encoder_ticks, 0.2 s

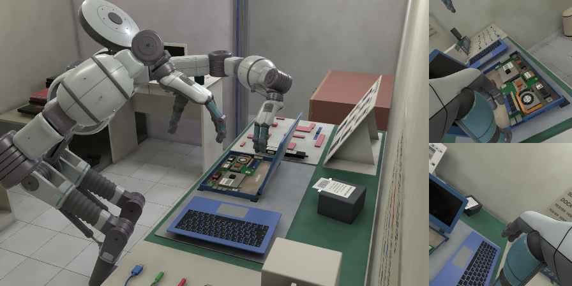R joints 137 92 -64 118 -97 94 -143, 560 -536 311, 1 0 -100, 97 -25 1, 119, tips 21 -14 152, 30 130 154, 6 130 155. L joints 127 24 -87 84 119 -66 -50, 750 -102 77, -1 -3 -100, 26 97 -3, 50, tips 21 -24 153, 33 -94 155, 9 -94 154. Torso joints 280. Base. Camera 718 -1581 754, -9 91 -41, 100 10 -1
3607,3095,1322,3392,947,3116,425,119,21,-14,152,30,130,154,6,130,155,3488,2322,1056,3005,3400,1293,1474,50,21,-24,153,33,-94,155,9,-94,154,280,0,0,2048

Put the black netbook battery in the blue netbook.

3606,3096,1322,3393,947,3115,426,119,21,-14,152,30,130,154,6,130,155,3484,2323,1059,2960,3418,1266,1419,49,21,-27,152,33,-92,155,9,-91,154,281,0,0,2048
